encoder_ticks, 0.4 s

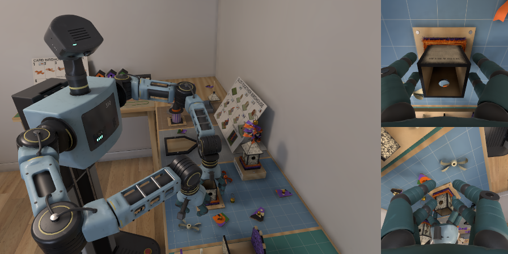R joints 75 46 -78 101 -90 77 58, 486 -99 992, 3 31 -95, -100 9 0, 24, tips 19 -21 131, 19 20 131, -19 21 131, -19 -21 131. L joints 84 20 -101 81 -94 76 85, 502 68 905, 0 -2 -100, 92 39 -1, 86, tips 19 51 131, 19 -51 131, -19 -51 131, -19 51 131. Torso joints 746. Base. Camera 625 -638 1636, -23 82 -52, 97 26 -1
2904,2571,1160,3202,1022,2922,2710,24,19,-21,131,19,20,131,-19,21,131,-19,-21,131,3003,2274,897,2968,980,2910,3017,86,19,51,131,19,-51,131,-19,-51,131,-19,51,131,746,0,0,2048

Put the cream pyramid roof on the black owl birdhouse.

2904,2570,1159,3202,1021,2923,2712,25,19,-20,131,19,20,131,-19,20,131,-19,-20,131,3072,2414,947,3100,1024,2955,3036,57,19,35,131,19,-36,131,-19,-36,132,-19,36,131,746,0,0,2048
